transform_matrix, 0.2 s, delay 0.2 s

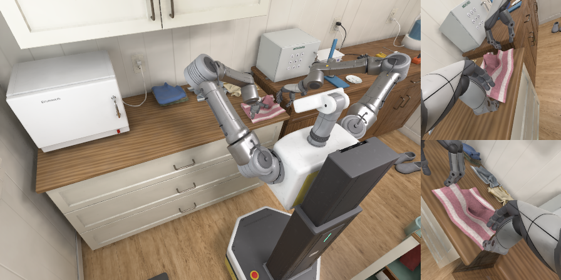R 524 -265 514, 6 3 -100, 91 41 7, 35, tips 14 25 134, 24 76 135, 7 77 135, -11 78 132. L 503 -55 513, 4 -5 -100, -65 75 -7, 36, tips 14 -25 134, 25 -77 135, 6 -76 135, -11 -78 131. Base. Camera -358 633 1375, 63 -31 -71, -42 -91 3
right matrix: -0.407 0.911 0.062 0.524 0.913 0.406 0.029 -0.265 0.002 0.068 -0.998 0.514; gripper: 0.035; thumb: 0.014 0.025 0.134; index: 0.024 0.076 0.135; middle: 0.007 0.077 0.135; ring: -0.011 0.078 0.132
left matrix: -0.756 -0.653 0.041 0.503 -0.655 0.754 -0.051 -0.055 0.003 -0.065 -0.998 0.513; gripper: 0.036; thumb: 0.014 -0.025 0.134; index: 0.025 -0.077 0.135; middle: 0.006 -0.076 0.135; ring: -0.011 -0.078 0.131
base: 0.000 0.000 0.000

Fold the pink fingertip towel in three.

right matrix: -0.426 0.902 0.061 0.525 0.905 0.425 0.032 -0.270 0.003 0.069 -0.998 0.500; gripper: 0.036; thumb: 0.015 0.025 0.134
left matrix: -0.786 -0.617 0.037 0.499 -0.618 0.784 -0.058 -0.067 0.006 -0.068 -0.998 0.500; thumb: 0.014 -0.024 0.134; index: 0.025 -0.078 0.135
